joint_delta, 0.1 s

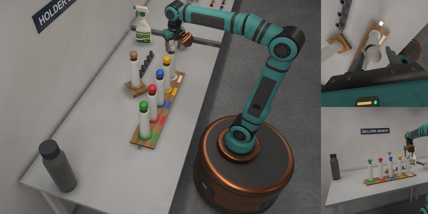R joints 21 -8 106 0 82 -150, 540 -182 231, 0 0 -100, -77 -63 0, 63. Base. Camera 304 1065 1145, 16 -65 -74, -97 -25 1

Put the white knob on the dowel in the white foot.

R501499470499530500500 B500500500
